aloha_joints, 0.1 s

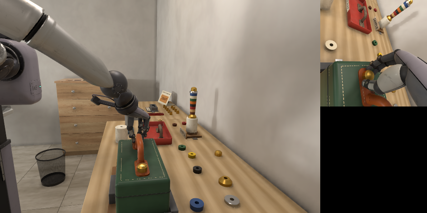R joints 140 54 15 111 127 19 154, 481 -199 939, 0 0 -100, 73 68 0, 16, tips 11 24 104, 20 53 106, 5 54 105, -9 37 47. Torso joints 793. Base. Camera 451 -782 1168, 17 96 -21, 99 -17 2
[2.452, 0.948, 0.269, 1.946, 2.225, 0.331, 2.681, 0.20, 0.011, 0.024, 0.104, 0.020, 0.053, 0.106, 0.005, 0.054, 0.105, -0.009, 0.037, 0.047, 0.793, 0.000, 0.000, 0.000]

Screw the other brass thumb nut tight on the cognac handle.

[2.428, 0.984, 0.313, 1.927, 2.235, 0.382, 2.620, 0.19, 0.011, 0.024, 0.104, 0.021, 0.054, 0.106, 0.005, 0.054, 0.105, -0.009, 0.037, 0.047, 0.793, 0.000, 0.000, 0.000]
